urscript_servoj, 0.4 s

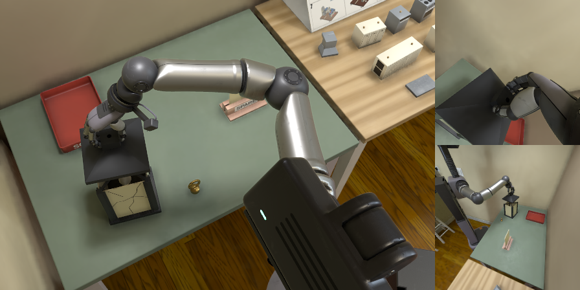R joints 98 81 94 99 -82 -65 -8, 502 -314 1107, 0 0 -100, 90 44 0, 34, tips 13 16 105, 17 62 105, 3 62 105, -10 62 102. Torso joints 837. Base. Camera 159 179 2002, 10 -50 -86, -98 -19 -1
servoj([1.7124, 1.4136, 1.6467, 1.7322, -1.4257, -1.1417, -0.1454])
rq_move(147)
set_thumb([0.013, 0.016, 0.105])
set_index([0.017, 0.062, 0.105])
set_middle([0.003, 0.062, 0.105])
set_ring([-0.010, 0.062, 0.102])
set_torso([0.837])
set_base([0.000, 0.000, 0.0000])

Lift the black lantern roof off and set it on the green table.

servoj([1.7589, 1.3928, 1.6662, 1.7064, -1.4123, -1.2057, -0.1405])
rq_move(194)
set_thumb([0.015, 0.044, 0.095])
set_index([0.017, 0.046, 0.101])
set_middle([0.004, 0.053, 0.102])
set_ring([-0.011, 0.059, 0.102])
